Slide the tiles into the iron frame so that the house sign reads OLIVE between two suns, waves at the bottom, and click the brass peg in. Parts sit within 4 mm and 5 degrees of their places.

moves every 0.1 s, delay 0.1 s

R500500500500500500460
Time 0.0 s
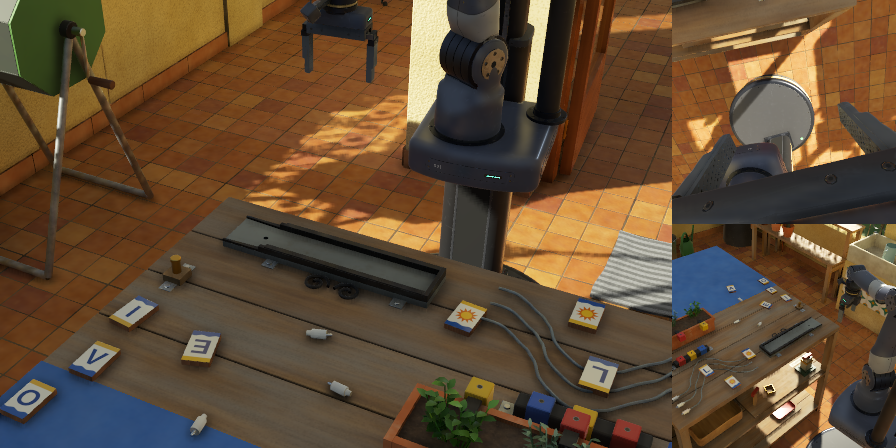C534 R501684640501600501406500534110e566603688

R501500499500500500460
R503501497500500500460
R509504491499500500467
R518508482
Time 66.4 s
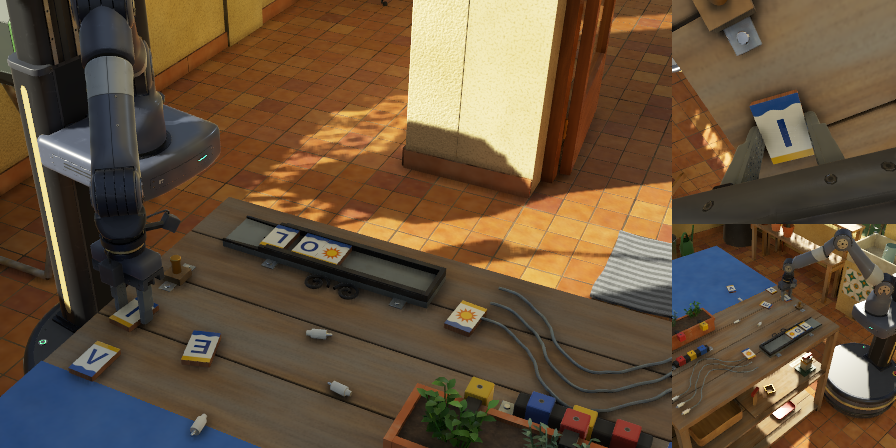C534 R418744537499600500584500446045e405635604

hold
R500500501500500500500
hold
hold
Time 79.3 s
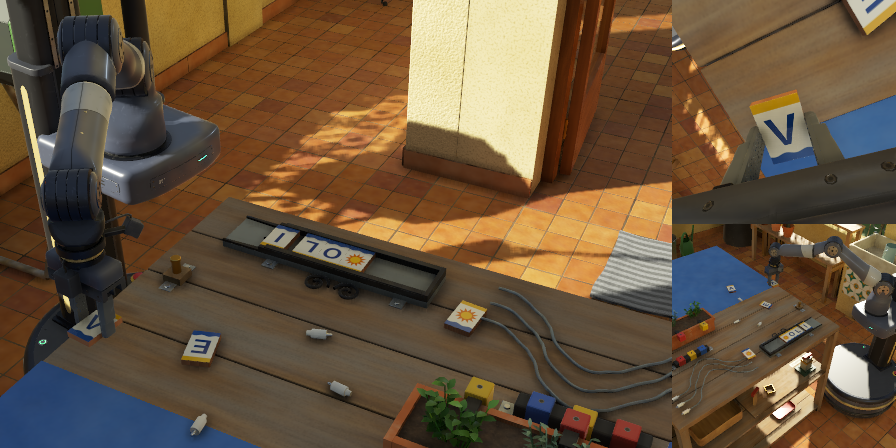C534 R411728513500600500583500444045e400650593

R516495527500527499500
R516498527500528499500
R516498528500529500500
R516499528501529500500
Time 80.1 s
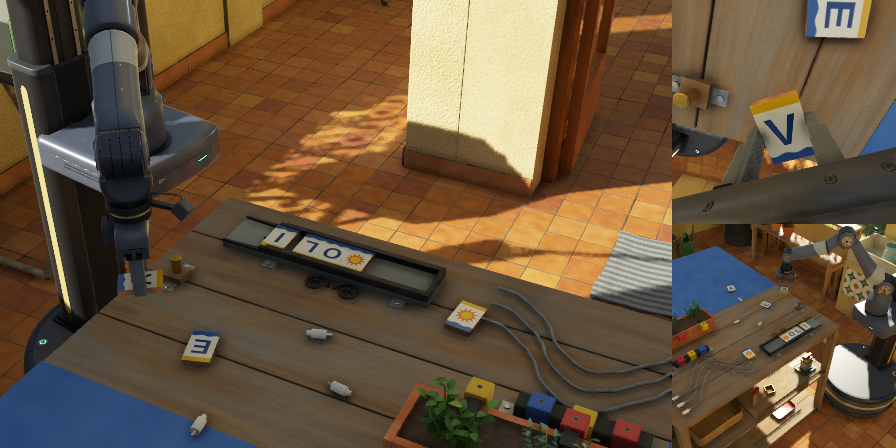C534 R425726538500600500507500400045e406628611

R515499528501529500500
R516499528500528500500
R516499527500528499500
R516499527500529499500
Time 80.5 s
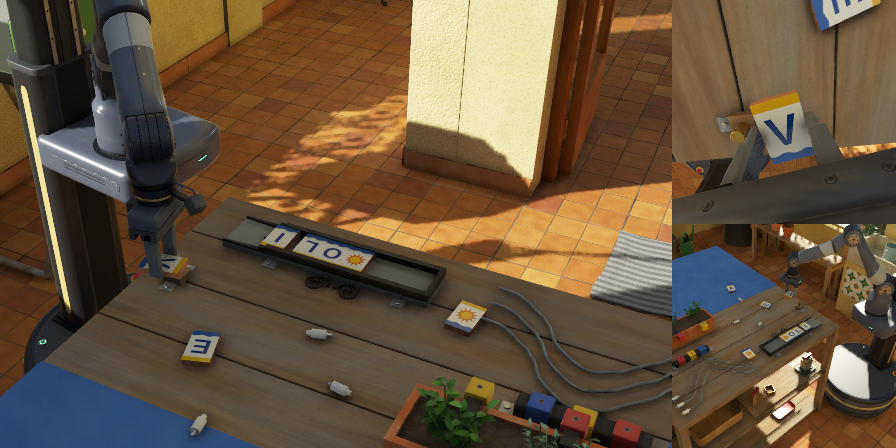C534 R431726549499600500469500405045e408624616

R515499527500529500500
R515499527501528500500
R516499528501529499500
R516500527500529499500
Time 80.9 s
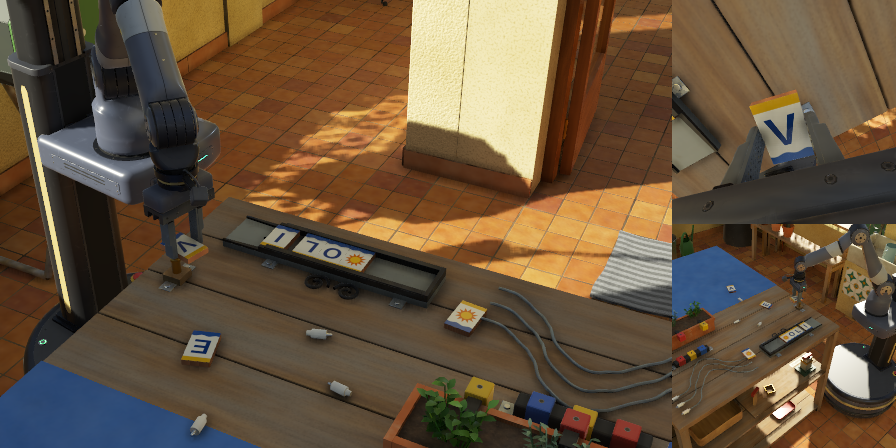C534 R437726561499600500432500427045e411619624

R516499527500528500500
R516499528501528500500
R516499528500529499500
R515499527500529499500
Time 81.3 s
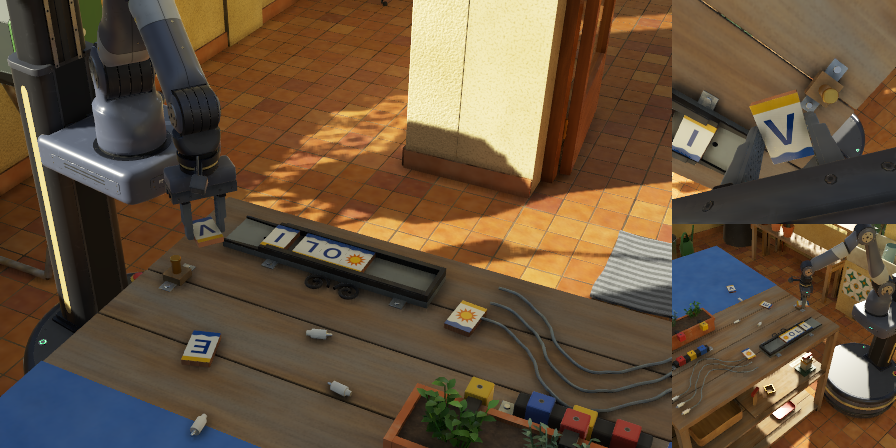C534 R444726573499600500407500462045e413616631

R515499527501529499500
R516499527501529500500
R516500528500528500500
R515500527500527499500
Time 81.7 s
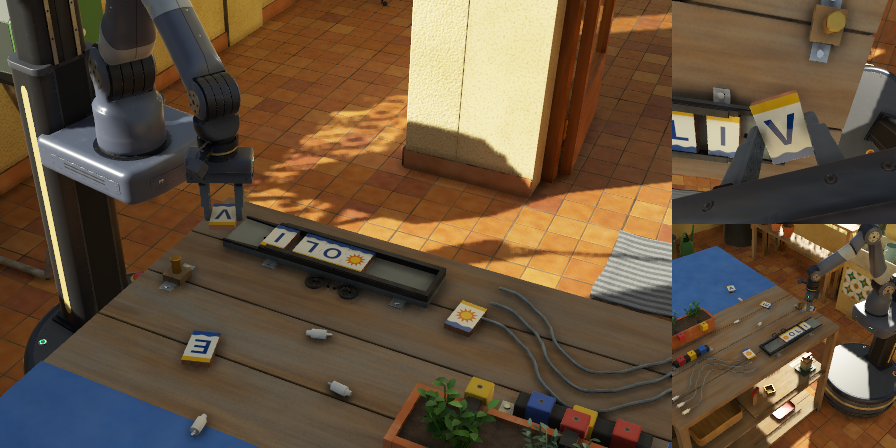C534 R451726585499600500400499505045e414613637

R514504524500526499500
R512509520501522500500
R507514513501514500500
R503517507500507499500
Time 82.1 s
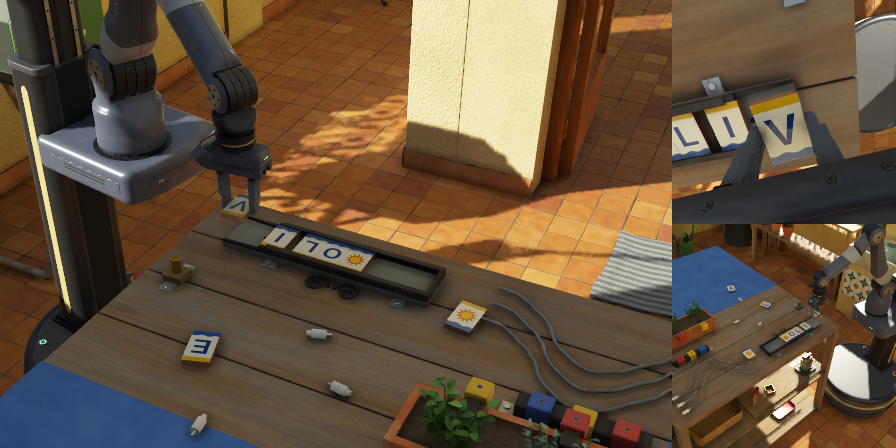C534 R457730595500600500409499541045e417613641

R501515503500503499500
R500509501500501500500
hold
R499500500
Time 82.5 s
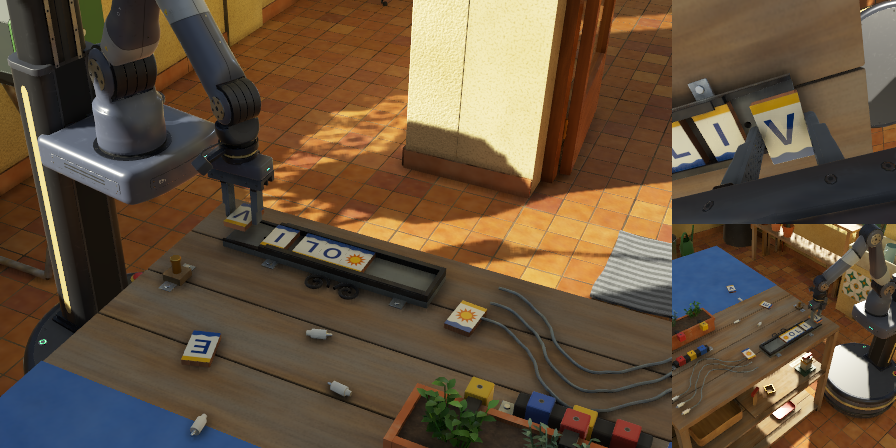C534 R457735596500600500410500543045e419614639

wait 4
R499500499
hold
hold
hold
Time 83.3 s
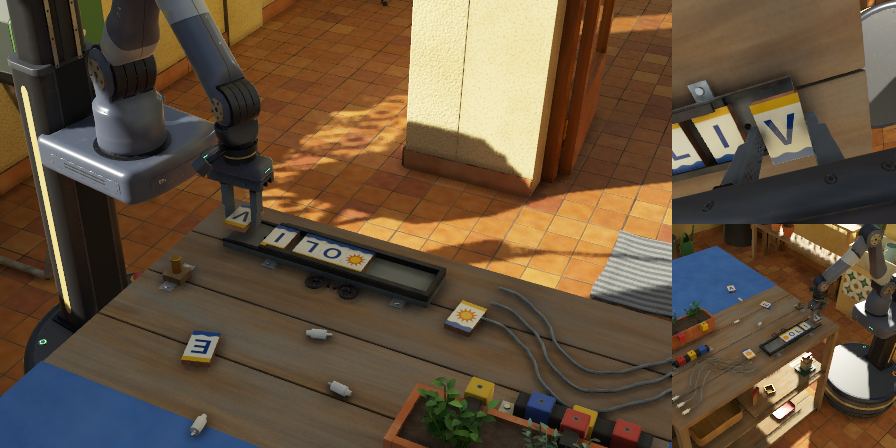C534 R457735595500600500410500543045e419614639

R500500500
R500502500
R500506501
R499509501
R499510500
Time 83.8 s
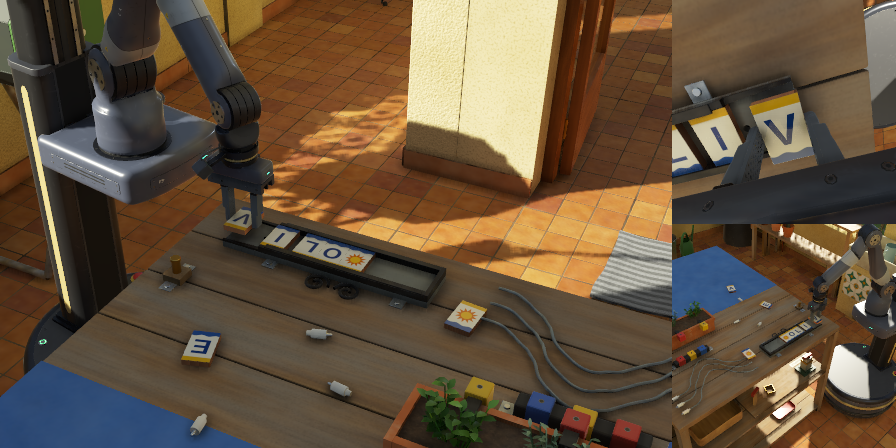C534 R457737595500600500410500543045e420615638

R499510500500501500500
R500507500
R500503500500500500510
R499501500500500500507
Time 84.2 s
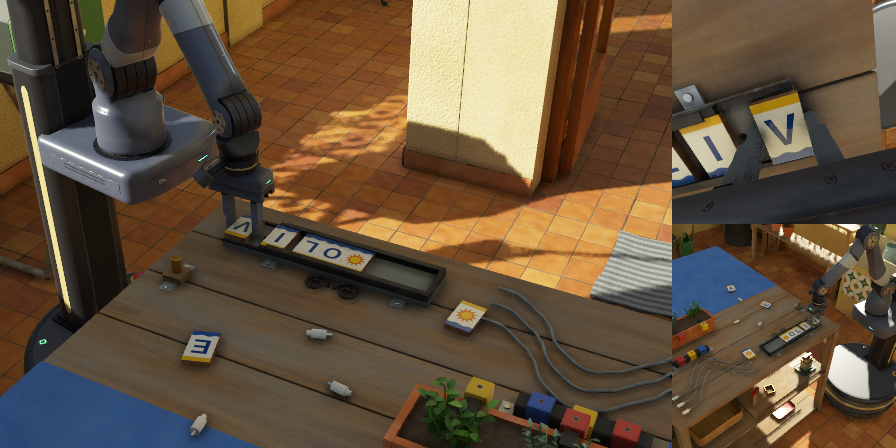C534 R457740595500600500410500544045e422616636

hold
hold
R500499500
R502499499
R505499498
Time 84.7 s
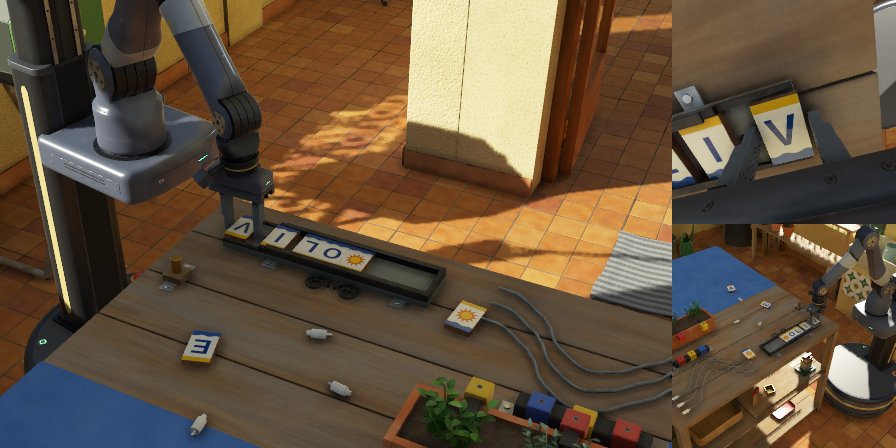C534 R457741595500600500410500544052e422617636

R511499495
R518499491
R523499488
R525499488
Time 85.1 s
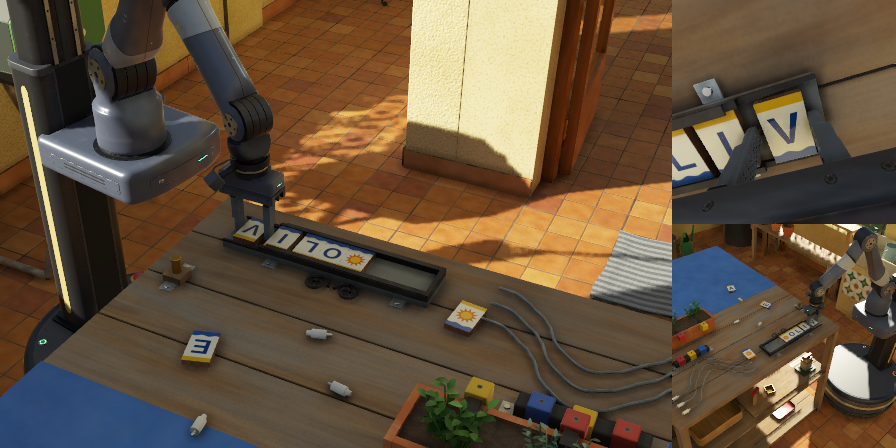C534 R465740592499600500410499544051e426619634

R524499488
R521500489
R514500493
R507499497
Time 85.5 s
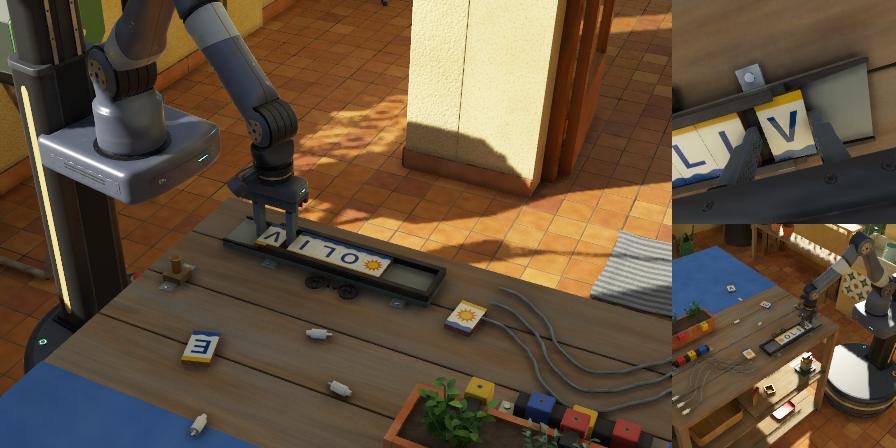C534 R473740588499600500410499544051e430623631

R502499499
hold
hold
R499498500
R498494501
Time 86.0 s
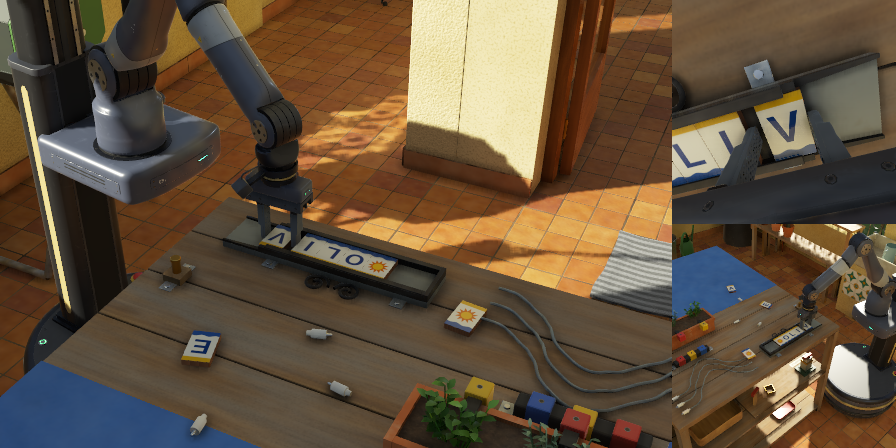C534 R474740587500600500410500544052e431623631

R497484501
R496475498500499500500
R494471490500498500500
R491473480500497500514
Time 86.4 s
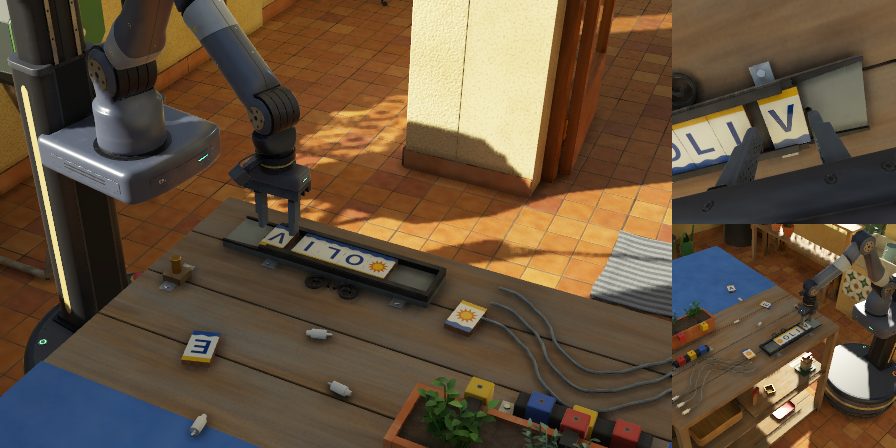C534 R473731585500600500410500543052e427620633

R487482467500496500500
R483492457500495500500
R480499452500494500500
R479500450499493500500
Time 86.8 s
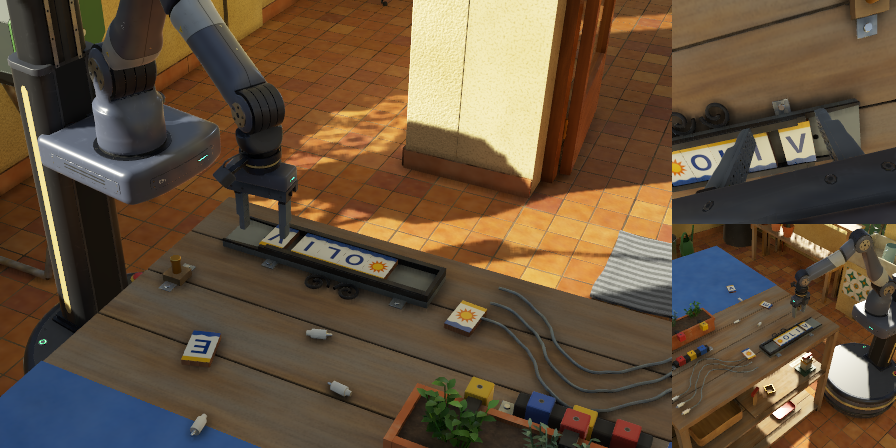C534 R467726568500600501407500536066e424623626

R480499451499494500500
R480499451499494500500
R480500450500493500500
R480500450500493500500
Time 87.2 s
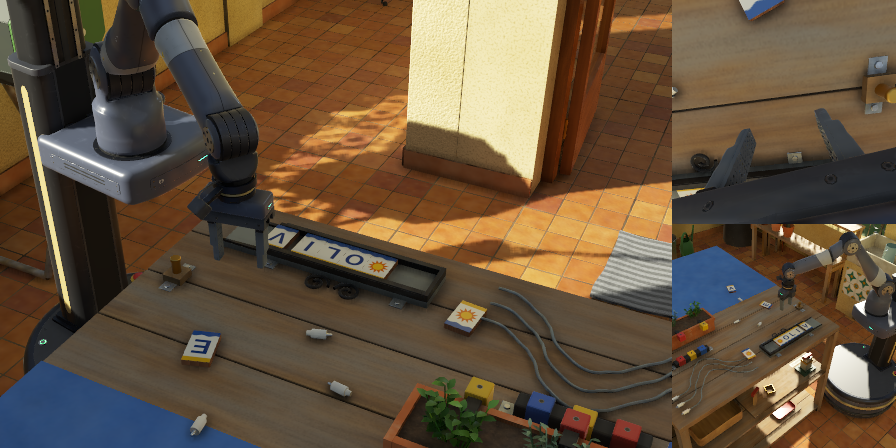C534 R460726548500600500404500527066e423629617

R480499451499494500500
R480499453499494500500
R482503457499494500500
R485507462499495500500
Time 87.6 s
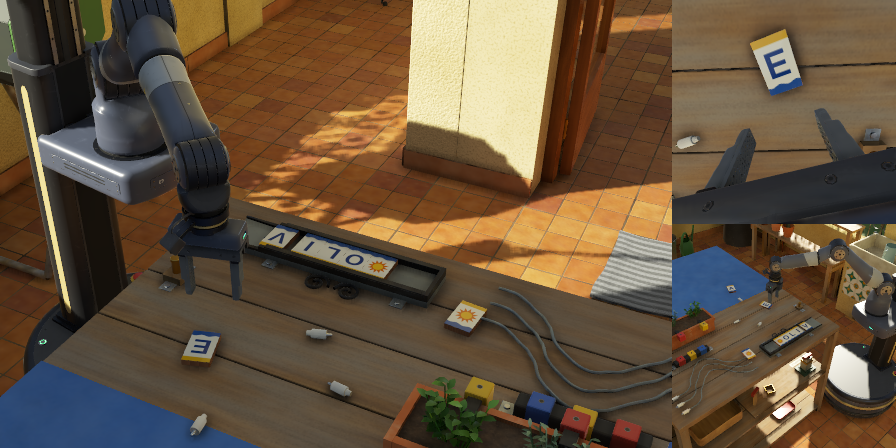C534 R452726527500600501402500518066e420642603

R490513474499497500500
R494518486
R498514495
R499507499
